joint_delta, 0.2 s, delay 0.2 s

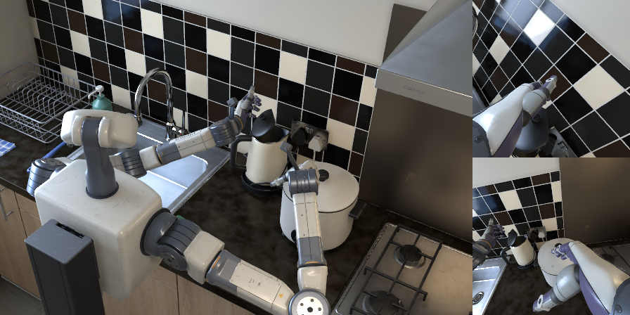R joints 9 78 16 126 -96 63 -109, 487 -302 356, 23 67 -70, 94 -33 0, 96, tips 16 -12 123, 21 105 124, 4 106 125, -12 107 122, -28 104 102. L joints 61 0 -52 72 160 59 -34, 787 -56 335, 79 -60 -14, -61 -80 0, 0, tips 65 -96 80, 23 -81 104, 5 -84 111, -13 -78 106, -32 -68 91. Torso joints 804. Base. Camera -748 -860 1479, 67 40 -62, 53 -85 2

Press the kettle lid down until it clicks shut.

R501500498499499499499500t500500501i500500500m500499500r500500501l499500500 L570440413334500452612500t499500500i500500500m500500500r500500500l500500500 B500500500
